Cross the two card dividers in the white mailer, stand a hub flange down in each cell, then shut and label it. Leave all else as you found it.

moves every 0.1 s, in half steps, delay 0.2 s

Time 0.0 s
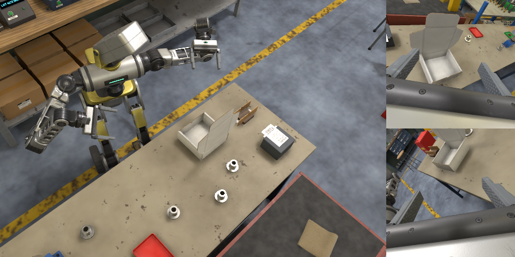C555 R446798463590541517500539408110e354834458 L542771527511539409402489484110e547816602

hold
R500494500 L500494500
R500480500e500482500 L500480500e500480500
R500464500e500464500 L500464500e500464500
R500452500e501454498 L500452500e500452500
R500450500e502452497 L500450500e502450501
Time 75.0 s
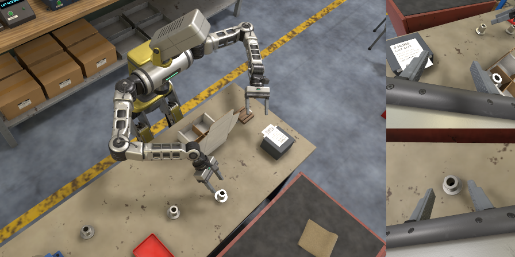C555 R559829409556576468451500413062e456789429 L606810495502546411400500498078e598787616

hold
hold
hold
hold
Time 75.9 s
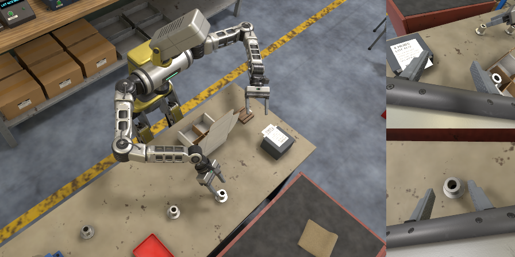C555 R562834408557576469452500412062e459792429 L606810495502546411400500498078e598787616

R515530490
R509516496
hold
R500498500
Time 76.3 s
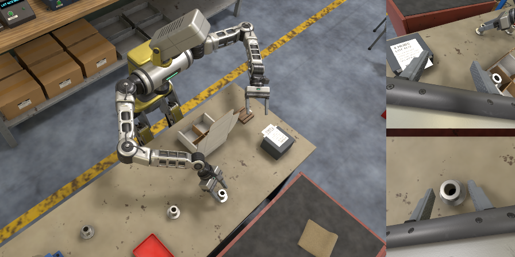C555 R566843406557576469452500412062e463796430 L606810495502546411400500498078e598787615

R498498499500500500460
R498500499500500500460
R500500500500500500460
hold
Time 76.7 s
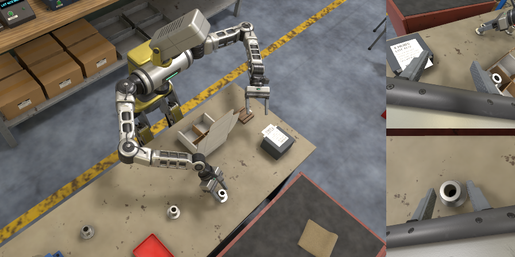C555 R566844406557576469452500412041e463797430 L606810495502546411400500498078e598787616

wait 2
R500474500
R500448500
R499424502
R493426508
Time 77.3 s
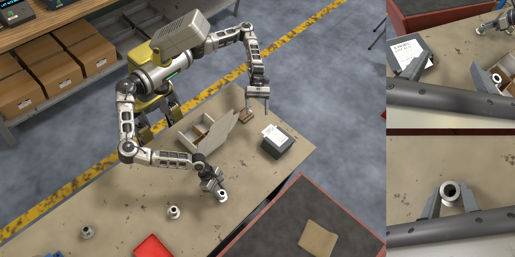C555 R566841406557576469452500412035e463795430 L606810495502546411400500498078e598787615

R489440510
R487454513
R479450520e478476498
R467434527498502499500e471466499
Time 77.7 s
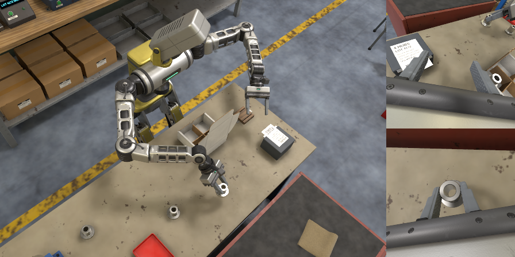C555 R564828407557576469452500412035e461790429 L606810495502546411400500498078e598787616

R456420539498504499500
R448416548500504500500
R442414554500504500500
R438418556500504500500
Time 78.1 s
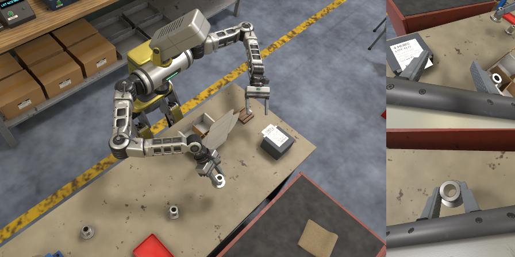C555 R558816413556576468451500413035e456784429 L606810495501546411400500499078e598787615

R439422559500506500500
R440426564500508500500
R441434572500508500500e473462510
R442442577502508501500
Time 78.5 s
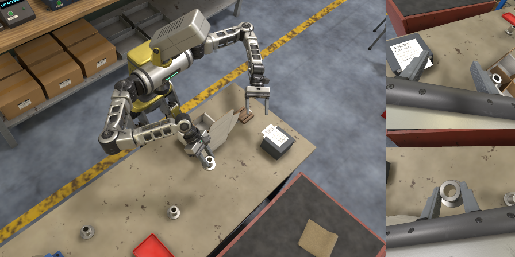C555 R545799425555576466448500415035e447778430 L606810495501546411400500499078e598787615

R451460573502510501500
R464478567500510500500
R477492554500508500500
R488502544500506500500
